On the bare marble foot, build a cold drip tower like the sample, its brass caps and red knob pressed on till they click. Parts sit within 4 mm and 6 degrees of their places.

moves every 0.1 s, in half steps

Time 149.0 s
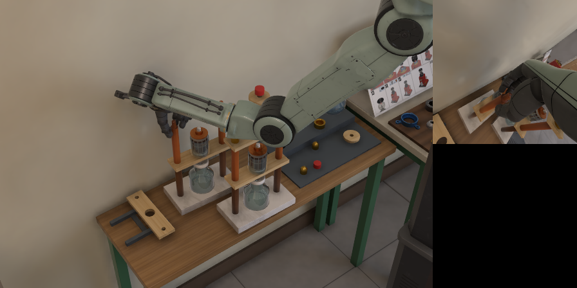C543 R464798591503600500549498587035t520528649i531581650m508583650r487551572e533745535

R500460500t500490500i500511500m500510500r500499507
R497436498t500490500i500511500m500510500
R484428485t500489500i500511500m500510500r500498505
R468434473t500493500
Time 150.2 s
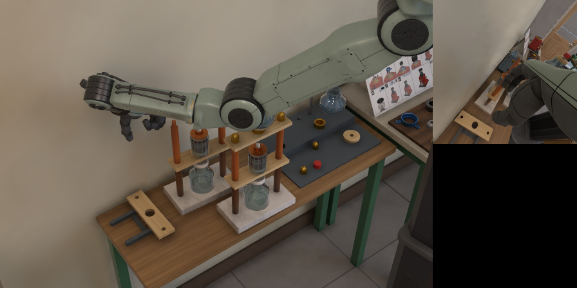C543 R443785573492599511578499563064t520514649i531597650m508597650r487548580e513728529

R481504483504514505500
R494500495
hold
hold
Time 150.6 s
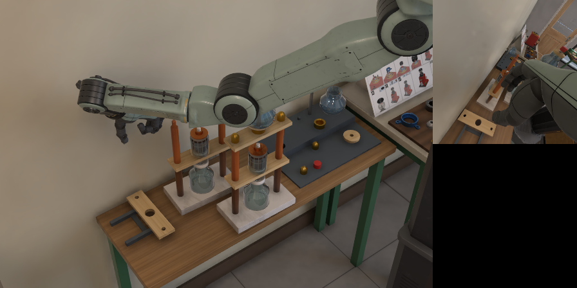C543 R442785571491599513580500560064t520514649i531597650m508597650r487548580e509724529

hold
hold
R500502500
R500508500e499506502
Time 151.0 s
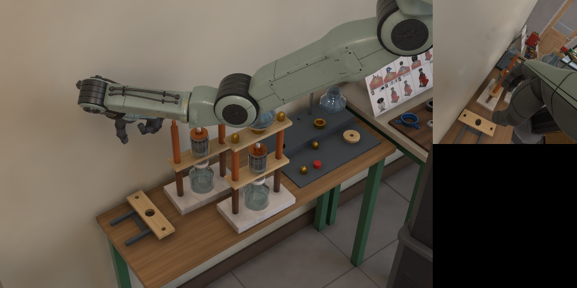C543 R442786571491599513580500560064t520514649i531597650m508597650r487548580e510724529

R502516501e499516502
R502522501e500524500
R500530500e500530500
R500538500e499534502
